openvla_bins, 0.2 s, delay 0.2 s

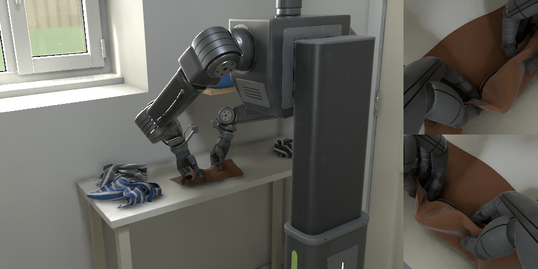R 69 128 1612, 16 84 -52, -54 51 67, 0, tips 13 39 102, 17 50 105, 4 51 104, -10 52 101, -22 72 93. L -6 149 1575, 63 73 -25, 18 -45 -87, 0, tips 13 -36 102, 17 -47 105, 3 -46 105, -10 -43 102, -23 -44 92. Base. Camera 1420, -3 -96 -29

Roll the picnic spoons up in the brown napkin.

129 129 127 142 124 137 0 128 128 128 128 128 128 128 128 128 128 128 128 128 128 128 130 128 126 142 125 137 0 128 128 128 128 128 128 128 128 128 128 128 128 128 128 128 128 128 128
